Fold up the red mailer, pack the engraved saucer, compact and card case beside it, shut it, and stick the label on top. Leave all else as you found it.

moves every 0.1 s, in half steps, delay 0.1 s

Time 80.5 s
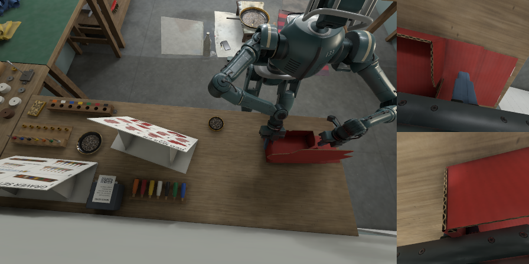C568 R595722317497585448600502497009e528656367 L670718320501600499600499496000e734673352

L602506472
L600510471
L587522475
L569534481e528496529
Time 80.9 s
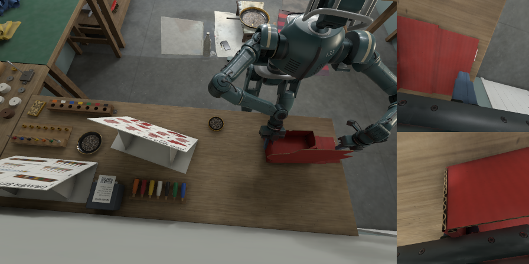C568 R595722317497585448600502497009e528656367 L692720315500600500600500496000e747671362

L536530489
L509520495
L493512498
L487506498
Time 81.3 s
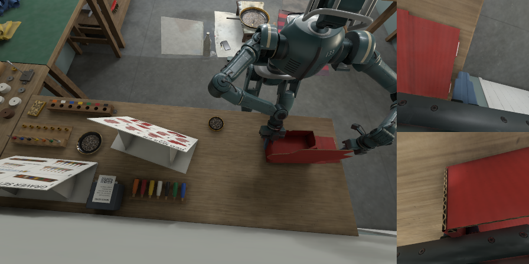C568 R595722317497585448600502497009e528656367 L698725314500600500600500496000e751671367

L485502498
L487502498
L491502499
hold
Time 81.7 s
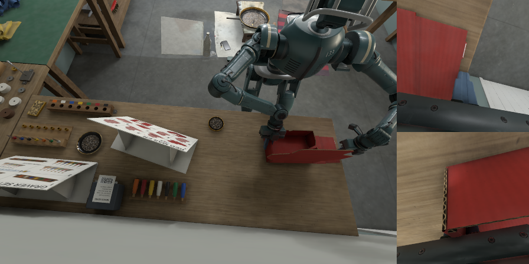C568 R595722317497585448600502497009e528656367 L695725314500600499600500496000e750672365

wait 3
L499504496
hold
hold
L497502497
L495502497
hold
hold
L492492496500500515500
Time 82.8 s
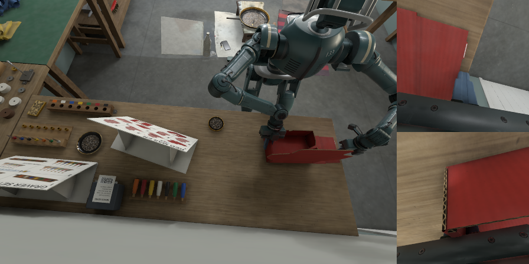C568 R595722317497585448600502497009e528656367 L695726314501600500600499497000e749672365

L491482497503498529500
L489476497502500535500
L485474498501500537500
L480474498499500538500
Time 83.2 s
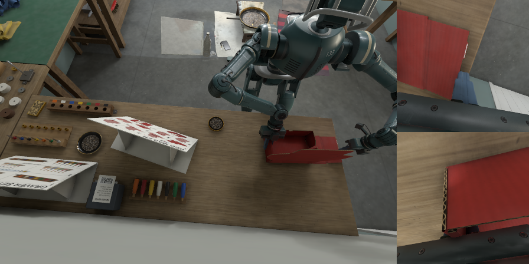C568 R595722317497585448600502497009e528656367 L695721313481598501598519497000e753671369

L475476499499500538510
L470476499497498537500
L462476499496498533523
L458478500494498523500
